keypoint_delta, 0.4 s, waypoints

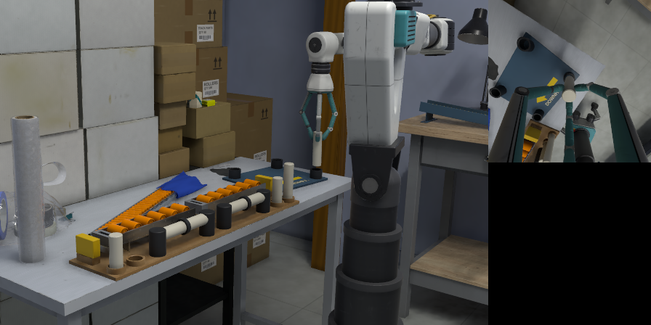R 244 415 2060, 1 100 -1, 80 -1 -59, 22, tips 0 -19 199, 15 8 199, -15 8 199. Base. Camera 1307, 1 24 97, 100 -2 0

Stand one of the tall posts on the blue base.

R502520501508500489484501507t500513496i484489493m517491493 B500500500
